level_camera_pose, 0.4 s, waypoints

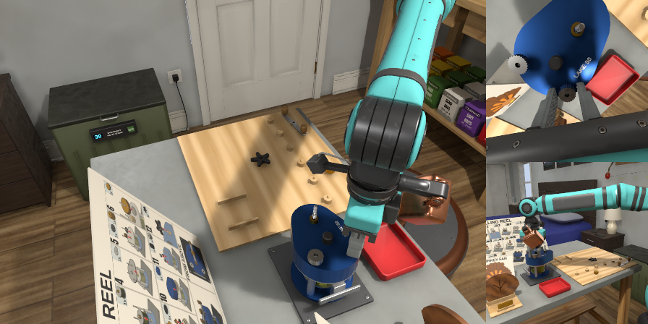R 167 518 377, 0 100 0, 38 0 93, 32. Camera 1510, -3 66 75, 100 4 0
R542629344500600500538500593032

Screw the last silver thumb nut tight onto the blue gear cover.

R542629344500600500518500598015
